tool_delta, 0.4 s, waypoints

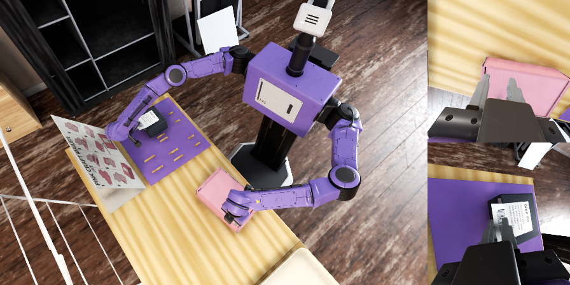R -357 1102 724, 14 74 65, 64 -57 52, 14. L 95 1051 260, 0 100 0, -73 0 68, 36. Base. Camera 2000, 2 87 50, 100 -2 0

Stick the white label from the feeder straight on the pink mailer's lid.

R499501500500500500486 L500500499500500499500 B500500500
